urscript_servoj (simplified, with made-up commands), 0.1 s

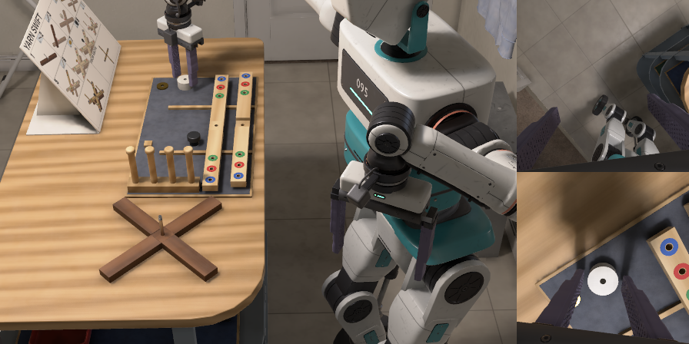R joints 102 90 -110 75 -88 82 -42, 346 -650 38, 0 0 -100, -45 89 0, 55. L joints 169 73 -132 111 -60 115 -102, 309 391 321, 0 0 -100, 67 -74 0, 128. Torso joints 380. Base. Camera 789 1193 1287, -25 -72 -65, -94 35 -3
right: servoj([1.7717, 1.5790, -1.9272, 1.3087, -1.5319, 1.4247, -0.7368])
right: rq_move(145)
left: servoj([2.9445, 1.2822, -2.3115, 1.9304, -1.0413, 2.0108, -1.7733])
left: rq_move(0)
set_torso([0.380])
set_base([0.000, 0.000, 0.0000])

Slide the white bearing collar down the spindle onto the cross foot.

right: servoj([1.7524, 1.5754, -1.9389, 1.3054, -1.5220, 1.3936, -0.7379])
set_base([0.000, 0.000, -0.0001])
